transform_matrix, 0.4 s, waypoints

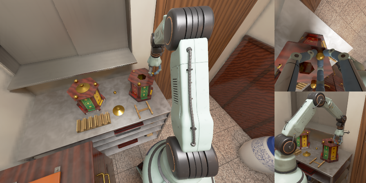R 478 -275 204, 0 1 -100, -99 14 0, 20, tips 0 -18 147, 15 9 145, -15 9 146. Base. Head -34 51. Camera 33 167 756, 52 -35 -78, -56 -83 0
matrix: -0.137 -0.991 -0.001 0.478 -0.991 0.137 0.005 -0.275 -0.005 0.002 -1.000 0.204; gripper: 0.020; thumb: 0.000 -0.018 0.147; index: 0.015 0.009 0.145; middle: -0.015 0.009 0.146
base: 0.000 0.000 0.000
head: -0.596 0.898

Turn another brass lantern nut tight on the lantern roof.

matrix: 0.143 -0.990 -0.003 0.477 -0.990 -0.143 0.000 -0.275 0.000 0.003 -1.000 0.206; gripper: 0.039; thumb: 0.000 -0.028 0.146; index: 0.024 0.014 0.146; middle: -0.024 0.014 0.146
head: -0.594 0.898
